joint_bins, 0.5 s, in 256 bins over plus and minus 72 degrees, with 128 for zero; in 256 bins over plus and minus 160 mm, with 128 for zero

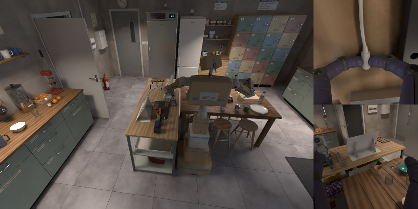R joints 19 53 9 88 -71 37 136, 441 -314 439, 44 89 -7, 89 -45 -13, 126, tips 0 -74 146, 0 74 147. L joints 30 45 -59 74 -51 -30 -4, 344 379 -2, 12 -1 -99, 13 99 0, 5, tips 0 11 128, 0 -10 129. Torso joints 717. Base. Camera -1498 364 1324, 81 12 -58, 13 -99 -2

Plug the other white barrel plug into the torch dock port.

128 128 128 128 128 128 128 255 128 128 128 128 128 128 129 141 130 147 115 128 130 0 128 128 128 128 128 128 128 128 128 128
